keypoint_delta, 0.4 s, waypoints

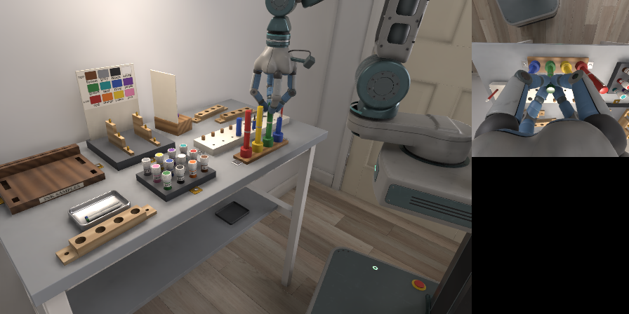R 109 277 805, 0 100 0, -100 0 -4, 10, tips 0 -13 156, 14 0 157, 0 16 156, -15 0 156. Base. Camera 408, 2 48 88, 100 -4 0

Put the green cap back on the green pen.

R500499500509500500491500499t500496500i505500500m500504500r496500500 B500500500
